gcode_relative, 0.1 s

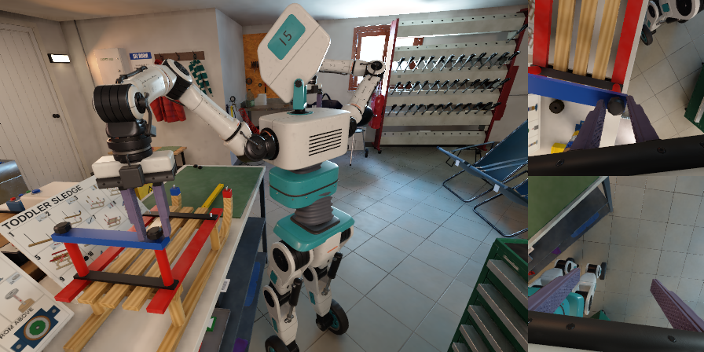R 320 -300 366, 0 0 -100, 0 -100 0, 128. L -145 607 304, 0 0 -100, -40 -92 0, 39. Base. Camera -625 647 602, 76 -51 -40, -57 -82 -4

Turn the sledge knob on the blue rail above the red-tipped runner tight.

T2 G91 G1 X-0.3 Y0.4 Z-0.5 A0.0 B0.0 C9.7 S38.6
